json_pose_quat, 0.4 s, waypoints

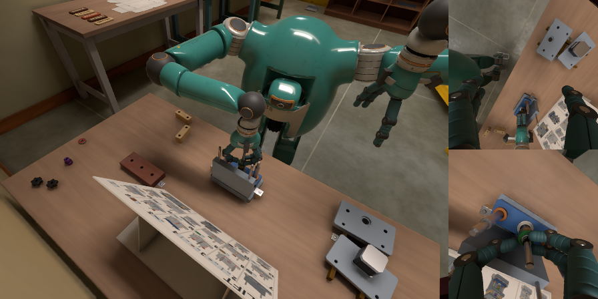R 396 -69 100, 0 0 -100, -35 94 0, 15, tips 0 -17 130, 12 15 131, -12 15 131. L 320 224 332, 0 0 -100, 98 21 0, 126, tips 0 74 146, 12 -72 147, -12 -73 147. Base. Camera 851 4 682, -63 -19 -75, -34 94 6
{"right": {"position": [0.396, -0.069, 0.100], "rotation": [0.002, -0.178, 0.984, -0.001], "gripper": 0.015, "thumb": [0.000, -0.017, 0.130], "index": [0.012, 0.015, 0.131], "middle": [-0.012, 0.015, 0.131]}, "left": {"position": [0.320, 0.224, 0.332], "rotation": [0.001, -0.628, -0.778, 0.003], "gripper": 0.126, "thumb": [0.000, 0.074, 0.146], "index": [0.012, -0.072, 0.147], "middle": [-0.012, -0.073, 0.147]}, "base": [0.000, 0.000, 0.000]}

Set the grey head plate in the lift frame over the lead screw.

{"right": {"position": [0.393, -0.074, 0.164], "rotation": [0.002, -0.211, 0.978, -0.004], "gripper": 0.049, "thumb": [0.000, -0.034, 0.131], "index": [0.012, 0.033, 0.132], "middle": [-0.012, 0.033, 0.132]}, "left": {"position": [0.346, 0.253, 0.275], "rotation": [0.001, -0.666, -0.746, 0.003], "gripper": 0.114, "thumb": [0.000, 0.066, 0.145], "index": [0.012, -0.065, 0.146], "middle": [-0.012, -0.065, 0.146]}}
